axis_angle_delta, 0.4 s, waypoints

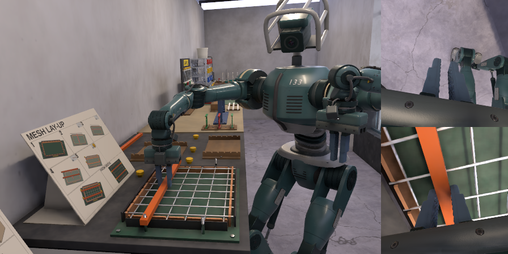R 615 -77 43, 0 0 -100, -70 71 0, 20. L 328 340 164, 0 0 -100, 0 -100 0, 13. Base. Camera 1089 728 436, -58 -79 -22, -80 60 -5

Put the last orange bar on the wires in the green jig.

right position: 0.0 0.0 0.0; rotation: -0.79 -0.06 0.61 0.1; gripper: 3.4
left position: 0.0 0.0 0.0
base: 0.0 0.0 0.0
